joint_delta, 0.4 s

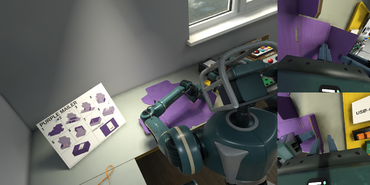R joints 85 44 -79 90 -78 85 -143, 501 -168 869, -4 33 -94, 14 -93 -33, 26. L joints 73 13 -77 82 -99 60 -107, 504 -111 820, 11 -59 -80, 13 -79 60, 0. Torso joints 273. Base. Camera -367 358 1698, 79 -6 -61, -22 -96 -19

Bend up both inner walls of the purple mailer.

R518503514486521527492501 L495498490493493503503501 B500500500
